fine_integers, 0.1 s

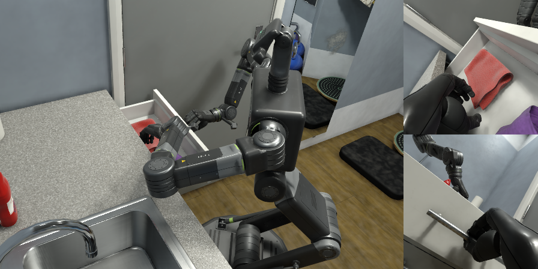R 326 -215 793, 64 51 -58, 45 36 82, 0, tips 15 38 123, 20 46 123, 4 44 121, -12 46 121, -28 53 110. L 441 -47 830, 25 2 -97, -61 78 -14, 35, tips 15 -22 124, 21 -72 126, 4 -72 125, -13 -72 122, -27 -74 109. Base. Camera 189 1159 1920, 4 -77 -64, -99 -13 9
32626,-21501,79292,10661,22413,11617,0,1495,3832,12305,2034,4610,12288,429,4431,12114,-1214,4559,12090,-2825,5263,10990,44100,-4720,82963,-9680,27310,-983,3537,1534,-2174,12407,2085,-7214,12564,416,-7209,12503,-1279,-7198,12200,-2744,-7395,10881,0,0,0

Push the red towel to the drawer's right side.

32658,-21640,79956,10741,22362,11634,0,2144,7788,9978,1884,2996,11313,487,4267,11937,-1136,4371,11970,-2641,4812,10808,42558,-4507,87782,-10729,27617,-1338,3627,1519,-2147,12398,2080,-7239,12594,419,-7210,12551,-1278,-7251,12198,-2743,-7455,10882,-18,-9,-1
